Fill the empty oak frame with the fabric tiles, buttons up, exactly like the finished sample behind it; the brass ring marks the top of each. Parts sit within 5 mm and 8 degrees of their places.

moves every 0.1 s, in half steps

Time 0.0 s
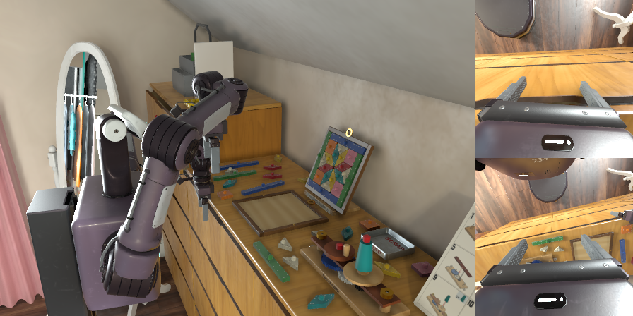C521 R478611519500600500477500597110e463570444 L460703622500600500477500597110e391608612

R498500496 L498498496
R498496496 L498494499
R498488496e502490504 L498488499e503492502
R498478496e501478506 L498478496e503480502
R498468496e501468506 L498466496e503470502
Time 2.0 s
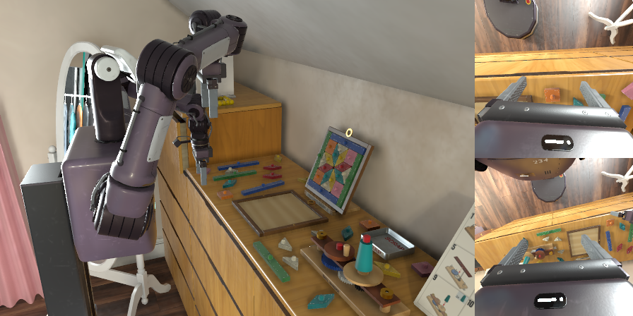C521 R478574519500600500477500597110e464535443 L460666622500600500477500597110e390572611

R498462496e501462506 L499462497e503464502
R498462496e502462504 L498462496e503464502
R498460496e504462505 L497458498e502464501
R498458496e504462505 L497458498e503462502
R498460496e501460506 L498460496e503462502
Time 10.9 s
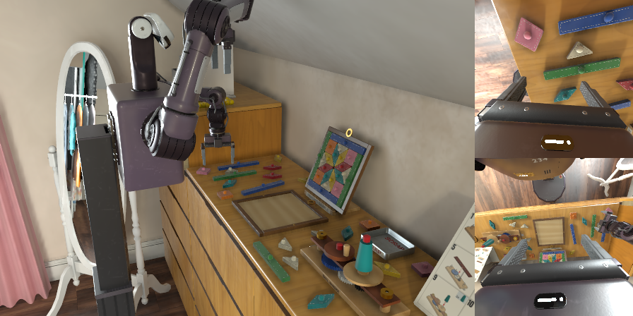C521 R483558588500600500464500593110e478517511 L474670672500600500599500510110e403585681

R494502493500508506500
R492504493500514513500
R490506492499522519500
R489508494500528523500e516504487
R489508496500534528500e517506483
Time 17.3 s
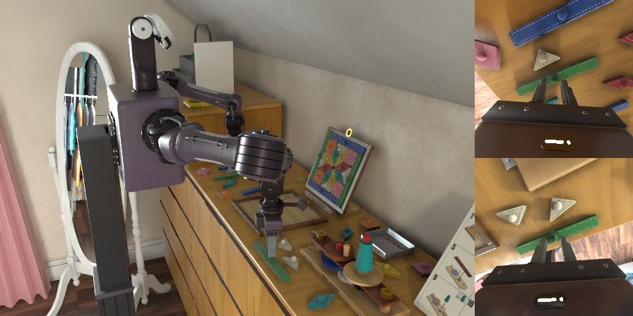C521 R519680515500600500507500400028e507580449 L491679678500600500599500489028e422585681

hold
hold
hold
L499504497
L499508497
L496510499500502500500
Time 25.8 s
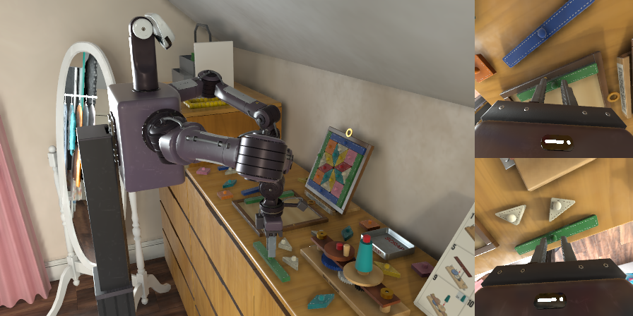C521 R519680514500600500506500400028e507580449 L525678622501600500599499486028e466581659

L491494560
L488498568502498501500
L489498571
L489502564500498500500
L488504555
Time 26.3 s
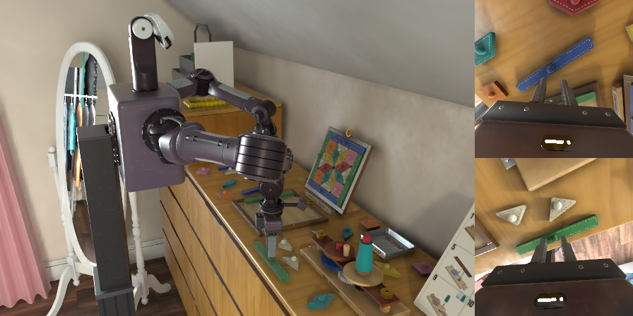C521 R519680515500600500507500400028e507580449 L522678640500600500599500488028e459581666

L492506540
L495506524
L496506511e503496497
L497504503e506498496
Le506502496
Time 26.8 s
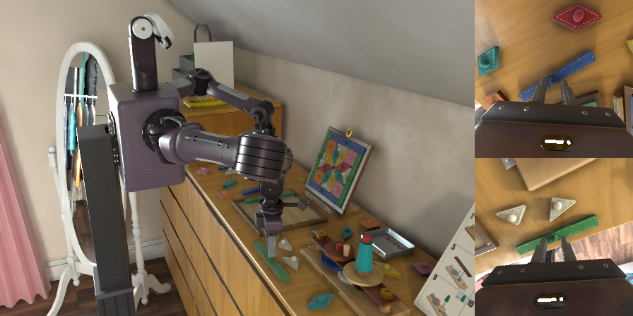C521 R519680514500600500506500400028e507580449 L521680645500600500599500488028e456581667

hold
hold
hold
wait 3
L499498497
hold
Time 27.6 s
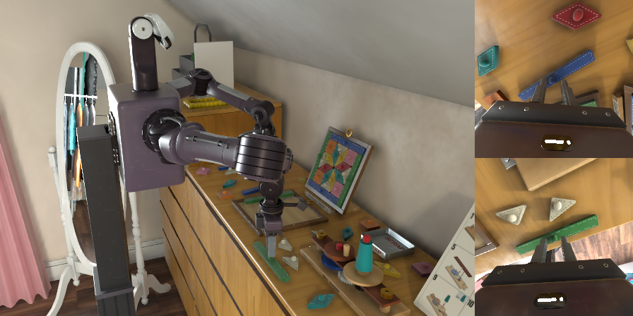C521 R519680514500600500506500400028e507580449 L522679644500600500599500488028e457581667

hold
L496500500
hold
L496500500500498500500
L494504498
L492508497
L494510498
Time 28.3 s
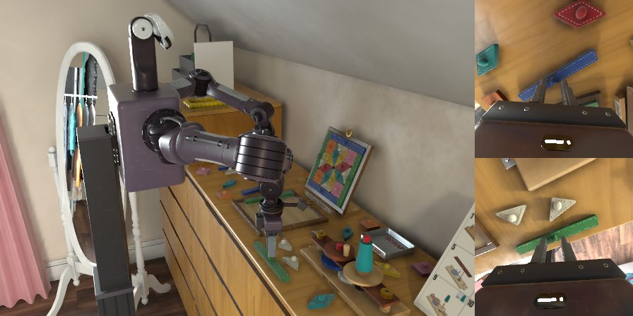C521 R519680514500600500507500400028e507580449 L521681644500600500599500489028e457581667

L494510500
L496508500
L498508499
L498510499
L496510500
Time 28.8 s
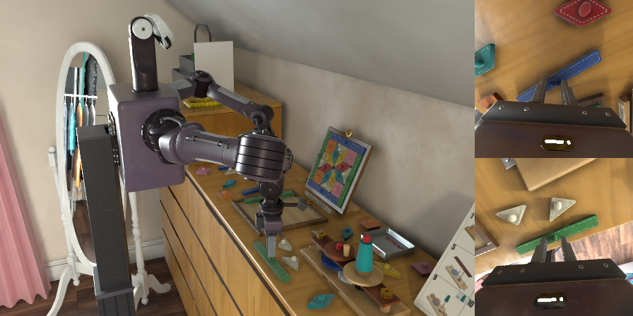C521 R519680514500600500507500400028e507580449 L520684644500600500599500489028e457583667

L496506500
hold
L498500499
hold
hold
L497498501500500500471
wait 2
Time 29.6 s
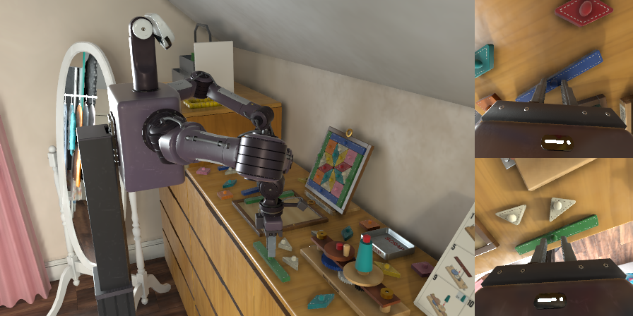C521 R519680514500600500506500400028e507580449 L520685644500600500599500489024e457584667

L496498499
hold
hold
hold
L498490499
L499478497500498500500
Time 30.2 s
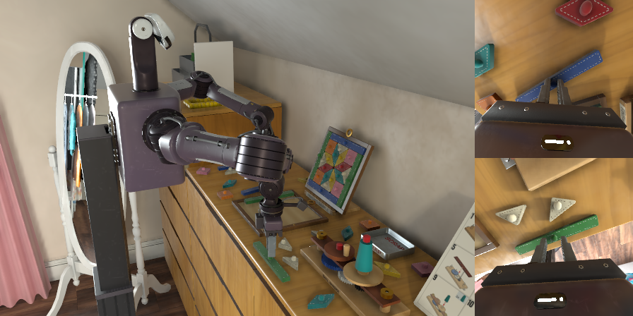C521 R519680514500600500507500400028e507580449 L520684644500600500599500489013e457583667

L503462492500492500500
L511450483500484500500
L519456471500474500500
L529476457500466500500e537494469
L539492446500454500500e551490453
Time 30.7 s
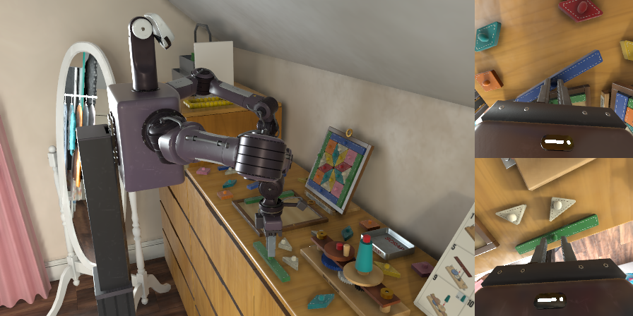C521 R519680515500600500506500400028e507580449 L525674637500600500600500509013e461580664

L549496437500444500500e557500444
L552498428500438500500e562502431
L554500422500434500500e560502424
L557496421501432498500e560514413
L555498420500432500500e553512409
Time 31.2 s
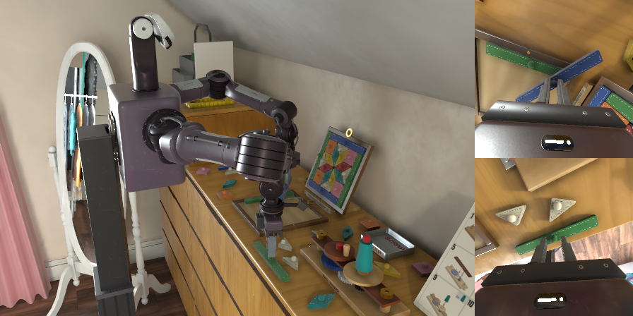C521 R519680514500600500507500400028e507580449 L541674617499600500577500564013e477580645

L552500428500436500500e547516408
L549498437501444498500e538520409
L536502449501454498500e527516416
L527508461501462498500e521518427
L519510473499474497500
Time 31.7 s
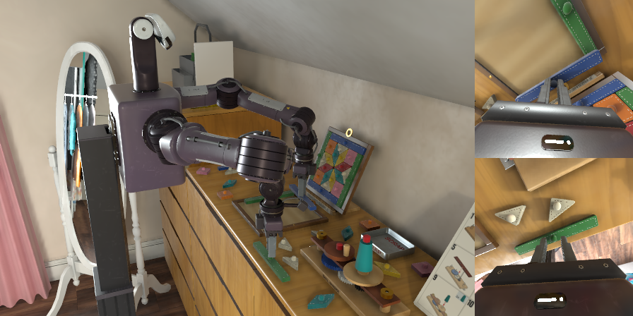C521 R519680514500600500506500400028e507580449 L555675601499600501536500593013e486584623

L509512482498484499500
L501512492500492500500
L496510499
L496506500
hold
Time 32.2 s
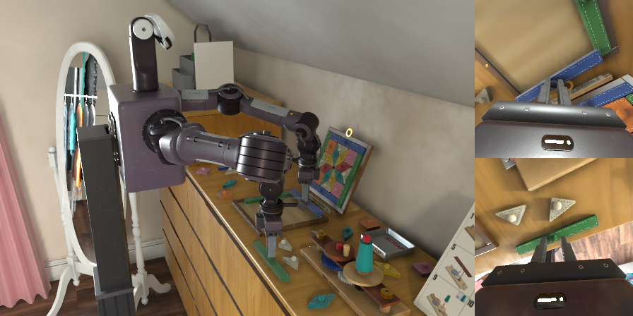C521 R519680514500600500507500400028e507580449 L557678598500600500529500596013e487588617

L493498502500498500500
hold
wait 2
R497498501
L492498504
L492498505
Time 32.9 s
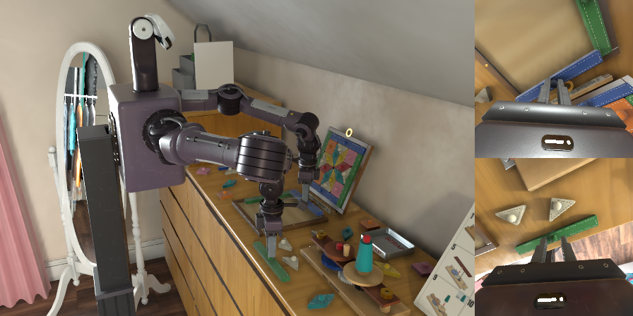C521 R519680514500600500506500400028e507580449 L557678598499600500528500596013e487588617

hold
L493498502
hold
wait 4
R495500502 L493500502
R495504502 L493502502498502499500
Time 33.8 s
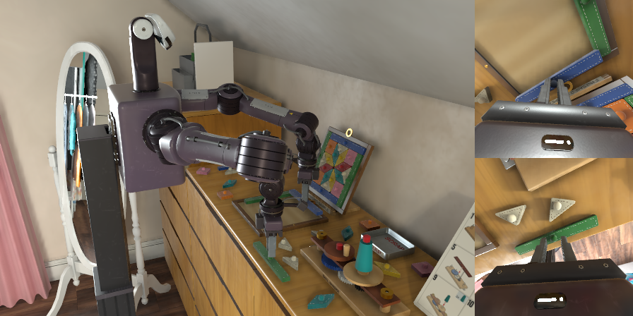C521 R519680514500600500506500400028e507580449 L556679598499600500528500596013e487587618

R495508502500502500500e505512504 L493506502
R495510502e505514504 L493506502
R496510500e506510507 L496506500
R497510501 L496506500
R497508501 L493506502
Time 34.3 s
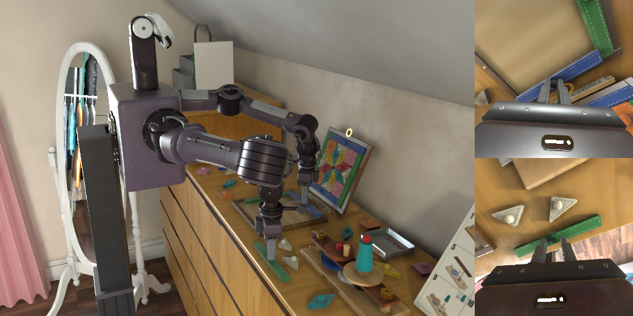C521 R519683515500600500506500400028e507583449 L556681598500600500529501596013e487588618

R496508500 L493506502
L496504500
R497502503 L498504499
L500504500
L500504500
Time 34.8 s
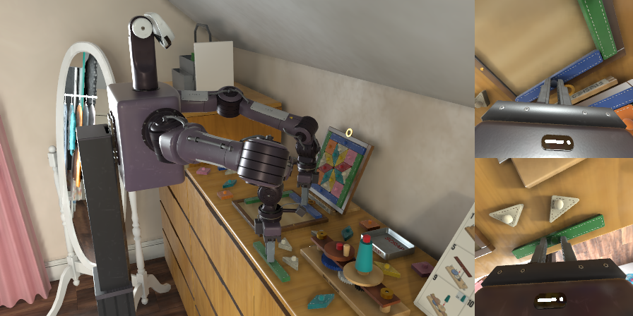C521 R518684515500600500506500400028e508583449 L556682598499600499529501596013e487590616

hold
hold
L497498501500500500500
hold
hold
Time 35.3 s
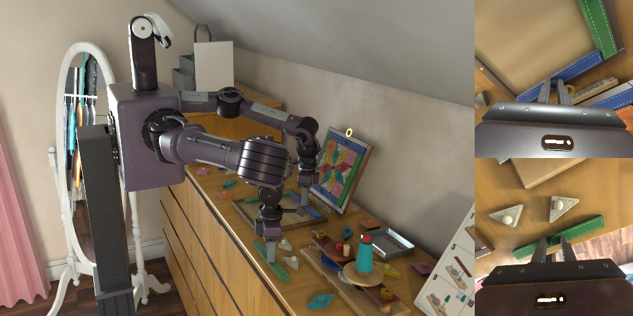C521 R519684515500600500506500400028e508583449 L556682598499600499529501596013e488590616

hold
hold
hold
R497498501500500500472 L498498499501500498515
hold
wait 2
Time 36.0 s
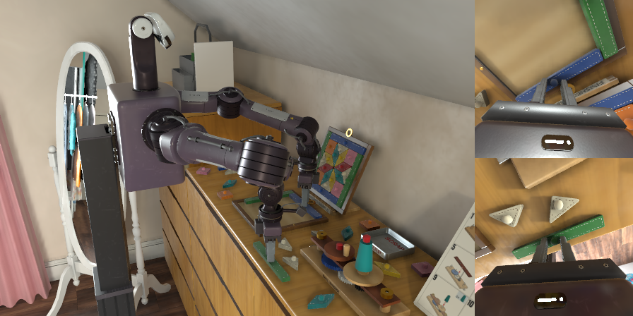C521 R519684515500600500506500400018e508583449 L557682598499600499529501596028e488590616

hold
L495498502
hold
R497490503 L493490502
R497478503500498500500 L492476504501502498500
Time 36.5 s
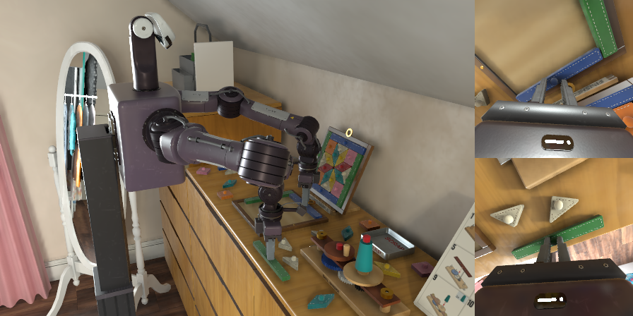C521 R519683515500600500506500400013e508583449 L557681598499600500529500596028e488590616

R493464512500492500500 L488464510501508498500
R488452526500482500500 L482454521500516500500
R486456544500472500500 L476462536500528500500
R484476560498462499500 L469480548500538500500
R488492574498450499500 L462494563499550502500
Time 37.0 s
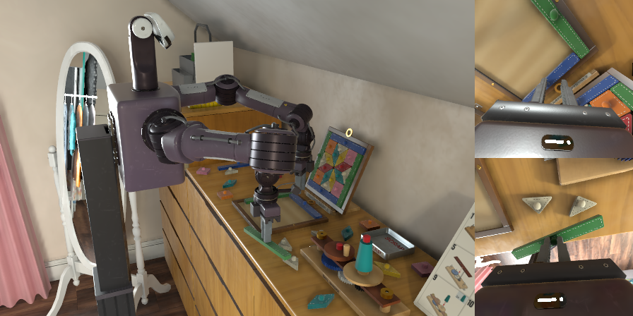C521 R516674526500600499532499405013e513579456 L552673606500600500553500585028e485581628

R494498585500440500500e555480588 L460500575499562502500
R503498591502432501500e548480596 L455500581500568500500
R515498591502426501500 L450498584502572501500e465466562
R527498589502424501500 L449496588502576501500e463466555
R540498583501426498500 L449498586500576500500e458478557
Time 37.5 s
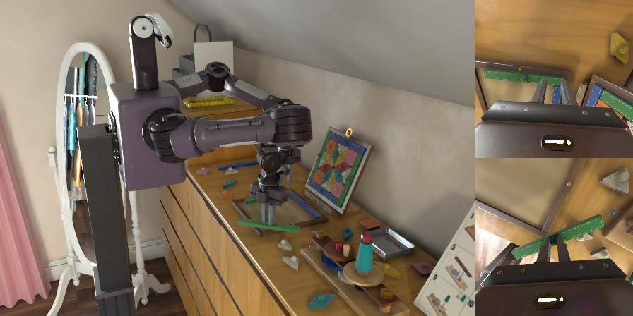C521 R519674548499600499581500441013e525574482 L540673627500600501592500538028e475573647

R550498574501430498500 L449500586500576500500e455492558
R556498563502436501500 L450498588500576500500e454500556
R552502549502446501500 L450498588502576501500e450508554
R548508539501456498500 L451498586502576501500e449514552
R536512524501468498500 L451498586500576500500e449510545
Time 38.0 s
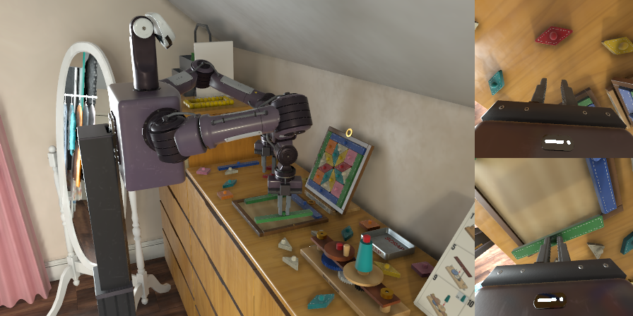C521 R534675565500600499600500494013e527572500 L527673652501600501594500467028e459572664

R523514513501480498500 L451498586500576500500e449508539
R511512504501488498500 L452498585502576501500e454510532
R504508500 L451498582502576501500e455512528
R501506498 L452498585502576501500e456516526
L452498585502576501500e461508520
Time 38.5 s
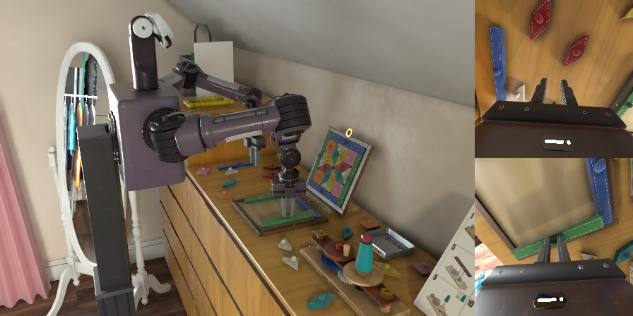C521 R537678568501600500600499505013e527573503 L512673679501600501541500409028e443575674

L452500585502578501500e464510517
L453498583500576500500e472512513
L454498579500570500500e475508510
L459498570502564501500e487510506
L466502558502554501500e497512503
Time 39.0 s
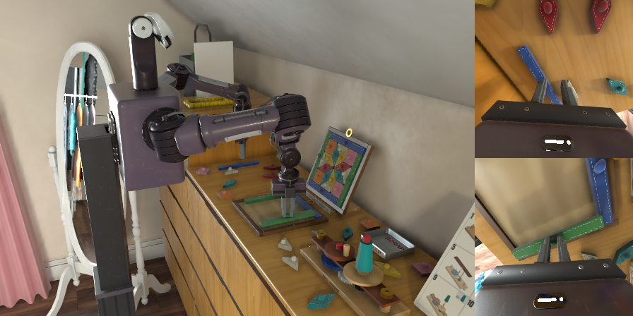C521 R537678568501600500600499504013e528573503 L500673699501600500481500402028e432577678

L473510545502544501500e499514502
L480518531502532501500e506518500
L489522519500520500500
L493520508500510500500
L496514500
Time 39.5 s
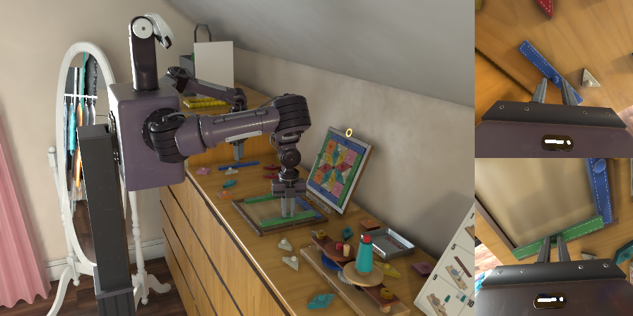C521 R537678568501600500600499504013e527573503 L496679708501600500455500411028e432580679

L497508497
hold
R497498497
hold
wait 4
R498498495 L500496494
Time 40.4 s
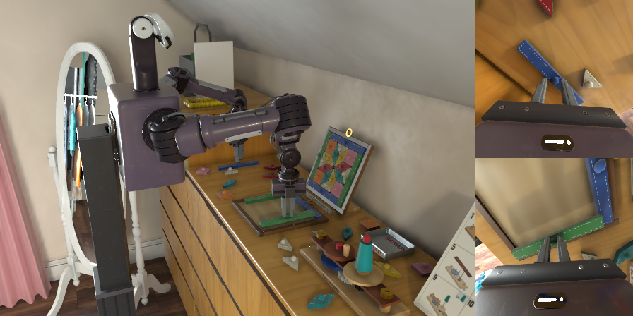C521 R537678568501600500600499504013e527573503 L496680708501600500456501410028e432581679

L501496492
R500498496 L501496492
hold
hold
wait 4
R498500495 L497500497
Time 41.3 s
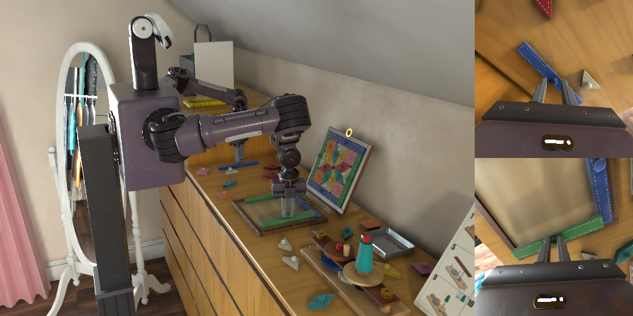C521 R537678567501600500600499504013e527573503 L496680707501600500456501410028e432581679

R500502496501500503500 L492504497
R500504496 L492506497
R500508496 L492508497499502502500
R500510496 L495508496
R497508497 L497508497
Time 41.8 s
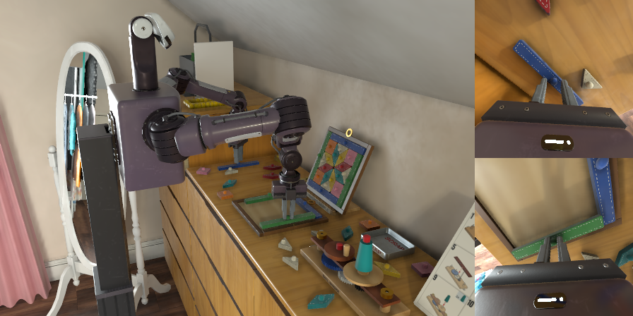C521 R538680567499600500600501504013e528574502 L495682707500600500455500411028e433582679

R497508497 L497508497
R496506494 L497508497
R496504492 L498506495
L500502496
R498502495
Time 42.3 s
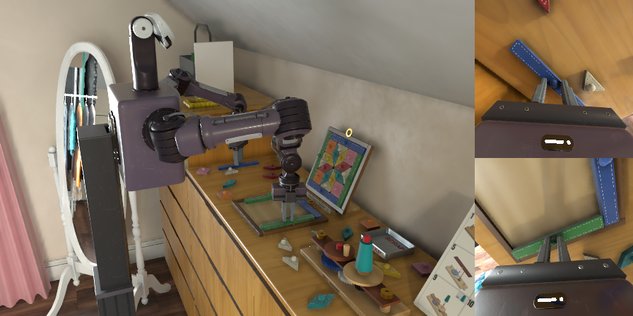C521 R537682567499600500600501504013e528575502 L495684707500600500455500411028e433583679

hold
hold
hold
R498500495500500500515 L497496497502500501472
hold
hold
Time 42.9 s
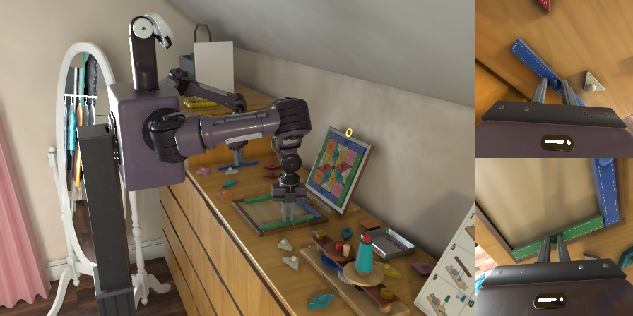C521 R537682567500600500600500504013e528575502 L495684707500600500455500411028e433583679

hold
hold
hold
hold
hold
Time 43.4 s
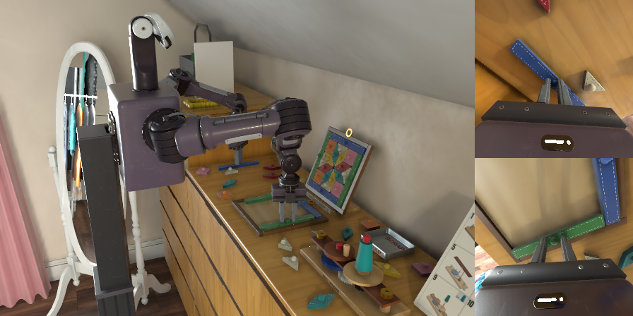C521 R537682566499600500600501504028e528575502 L495684707500600500455500411013e433583679

R499494497 L498494495
R501482496 L498482493501498498500
R507468492 L498464489501496498500
R514458484500504500500 L498450476500492500500
R527460474500506500500 L501452458500486500500
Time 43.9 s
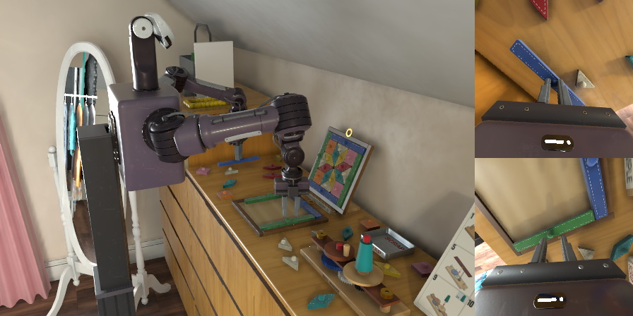C521 R540675565500600500600500502028e527572500 L496677704501600501459501409013e430580679

R545476463500508500500 L501470439500478500500
R558492453500510500500 L503486422499472502500
R565500451500512500500 L506496408499468502500
R564504453501512498500 L509500395500462500500
R554510458501510498500 L506500385498458499500
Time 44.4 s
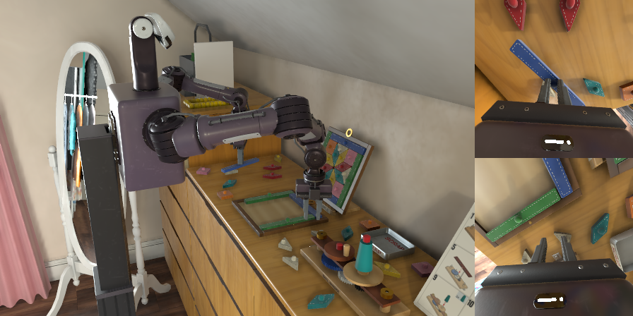C521 R555674554500600500600500493028e527572493 L498674683500600501485501401013e428580680

R542516467500508500500 L504498380498456499500
R529520474 L504498378500456500500
R516522485499502497500 L508498379500456500500
R507518492 L508498379498456499500e556490482
R501512498500502500500 L508498379498454499500e565482475
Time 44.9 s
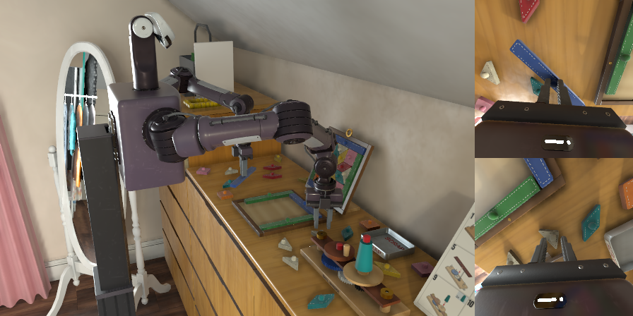C521 R563679549500600500599500489028e527575492 L501674646500600500531500405013e437580677

L508498381500454500500e571490469
L506500379500456500500e579490459
L506500379500456500500e582490451
L506498381500454500500e580492446
L506498381498454499500e579492435
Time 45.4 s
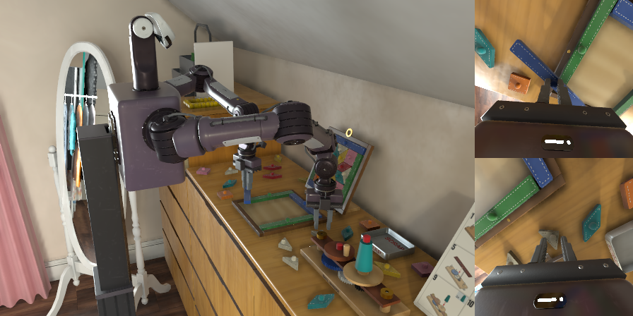C521 R563680549500600500599500488028e527575493 L504674613500600501568500427013e458577666

R496498499 L505500387498458499500e571498435
L505500400500462500500e562498435
L503500416500468500500e551490438
L503504433501474498500e542498445
L502512449498480499500e529516462
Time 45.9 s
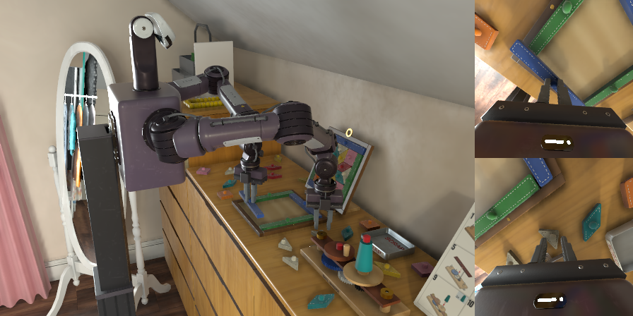C521 R563680548500600500599500488028e527575493 L506675589500600501587500451013e474576649

L501516468498488499500e518514475
L497516484500492500500e512516485
L497510497e507512494
L497506501
hold
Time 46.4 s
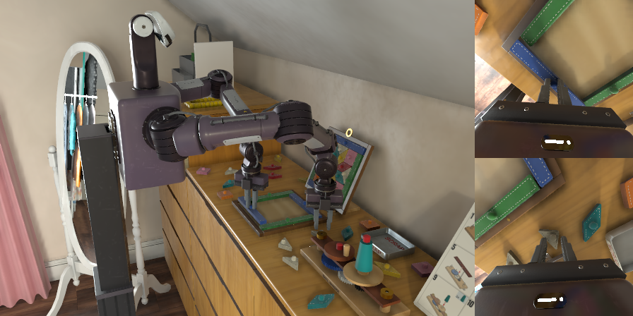C521 R563680549500600500599500488028e527575493 L507679585500600501590500456013e477579645

hold
hold
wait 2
R497498503 L496500505
hold
R495498502
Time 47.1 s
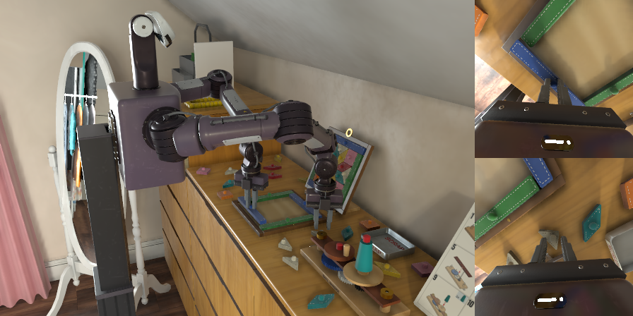C521 R563680549500600500599500488028e527575493 L507679586500600501590500456013e477579645

hold
hold
hold
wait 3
R496500500 L497498501498502499500
R494504500 L495498502
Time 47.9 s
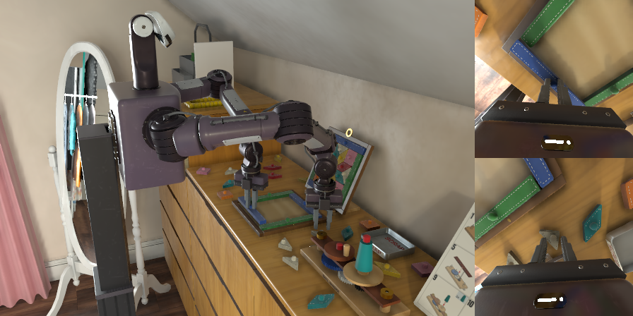C521 R563680549500600500599500488028e527575493 L507679586500600500589500455013e477579646

R494508500 L495502502500502500500
R496508500501498498500 L496506500
R496508500 L496508499
R496510500500500500500 L498508499
R496510500 L497508501
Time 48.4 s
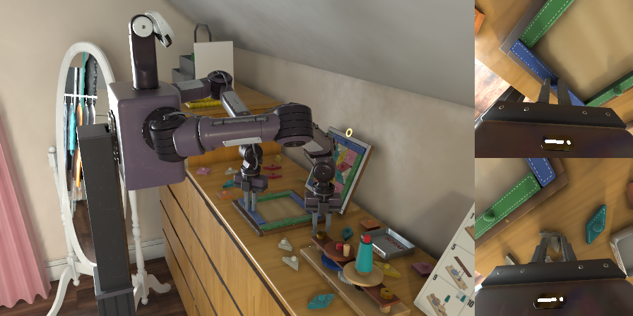C521 R562683549500600500599500489028e528576493 L506681586500600501589500454013e477580645

R496508500 L492506504
R497504501 L492504504
R497500501 L495504502
hold
hold
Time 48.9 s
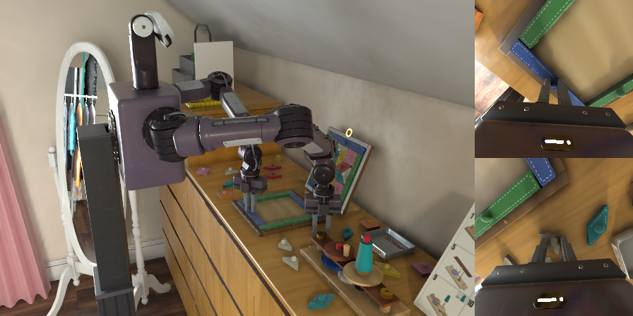C521 R562684549500600500599500489028e528577493 L506682586500600500589500454013e477581646

hold
R496498500500500500472 L496500500500500500515
hold
R497498501
hold
L497498501
hold
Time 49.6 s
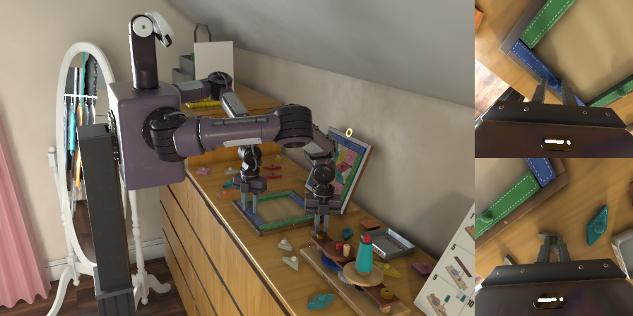C521 R562684549500600500599500489013e528577493 L506683586500600500589500454028e477581646

hold
hold
R496492500 L497492501
R493478502 L497480503
R486464508 L492466510501502498500
R477452517500502500500 L485454522
